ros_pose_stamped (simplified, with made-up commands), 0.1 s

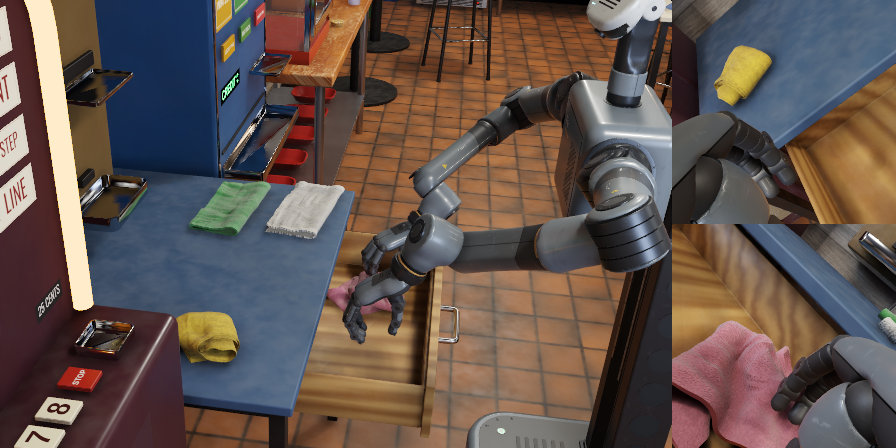R 478 -141 672, 20 10 -97, 87 43 22, 33, tips 17 22 123, 26 72 125, 6 71 124, -15 72 121. L 462 294 832, -10 0 -99, -99 -2 10, 38, tips 17 -20 123, 26 -74 125, 6 -74 124, -15 -74 121. Base. Camera 403 1498 1705, 10 -87 -48, -99 -14 3
right_pose: {position: {x: 0.4778, y: -0.1413, z: 0.6721}, orientation: {x: 0.525, y: 0.844, z: 0.095, w: 0.061}}
right_gripper: {position: 0.0331}
right_thumb: {thumb_x: 0.0170, thumb_y: 0.0219, thumb_z: 0.1233}
right_index: {index_x: 0.0258, index_y: 0.0717, index_z: 0.1249}
right_middle: {middle_x: 0.0056, middle_y: 0.0713, middle_z: 0.1245}
right_ring: {ring_x: -0.0148, ring_y: 0.0716, ring_z: 0.1207}
left_pose: {position: {x: 0.4623, y: 0.2940, z: 0.8317}, orientation: {x: 0.714, y: -0.698, z: -0.039, w: 0.035}}
left_gripper: {position: 0.0379}
left_thumb: {thumb_x: 0.0168, thumb_y: -0.0197, thumb_z: 0.1234}
left_index: {index_x: 0.0260, index_y: -0.0739, index_z: 0.1245}
left_middle: {middle_x: 0.0056, middle_y: -0.0742, middle_z: 0.1243}
left_ring: {ring_x: -0.0150, ring_y: -0.0740, ring_z: 0.1211}
base: {forward: 0.0000, left: 0.0000, turn_left: 0.000}

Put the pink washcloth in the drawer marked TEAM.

right_pose: {position: {x: 0.4786, y: -0.1420, z: 0.6711}, orientation: {x: 0.525, y: 0.844, z: 0.095, w: 0.061}}
right_thumb: {thumb_x: 0.0171, thumb_y: 0.0221, thumb_z: 0.1233}
right_index: {index_x: 0.0259, index_y: 0.0716, index_z: 0.1249}
right_middle: {middle_x: 0.0056, middle_y: 0.0712, middle_z: 0.1245}
right_ring: {ring_x: -0.0152, ring_y: 0.0716, ring_z: 0.1207}
left_pose: {position: {x: 0.4624, y: 0.2940, z: 0.8316}, orientation: {x: 0.714, y: -0.698, z: -0.039, w: 0.035}}
left_gripper: {position: 0.0376}
left_thumb: {thumb_x: 0.0169, thumb_y: -0.0198, thumb_z: 0.1237}
left_index: {index_x: 0.0262, index_y: -0.0738, index_z: 0.1245}
left_middle: {middle_x: 0.0056, middle_y: -0.0741, middle_z: 0.1244}
left_ring: {ring_x: -0.0152, ring_y: -0.0739, ring_z: 0.1212}
